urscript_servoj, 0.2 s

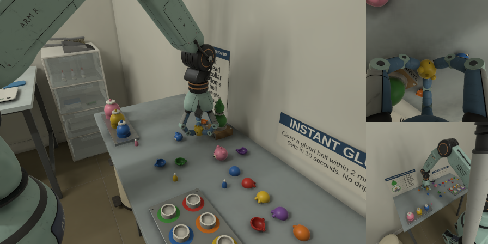R joints -11 35 97 -3 39 -107, 490 97 825, -1 -1 -100, -50 87 0, 27, tips 0 -22 131, 19 11 133, -18 11 131. Torso joints 239. Base. Camera 145 -501 1239, 38 79 -47, 89 -45 -4
servoj([-0.1873, 0.6130, 1.6964, -0.0554, 0.6776, -1.8644])
rq_move(206)
set_thumb([0.000, -0.022, 0.131])
set_index([0.019, 0.011, 0.133])
set_middle([-0.018, 0.011, 0.131])
set_torso([0.239])
set_base([0.000, 0.000, 0.0000])

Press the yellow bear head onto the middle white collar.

servoj([-0.2098, 0.5644, 1.7227, -0.0594, 0.7006, -1.8225])
rq_move(232)
set_thumb([0.000, -0.012, 0.126])
set_index([0.004, 0.002, 0.122])
set_middle([-0.005, 0.003, 0.122])
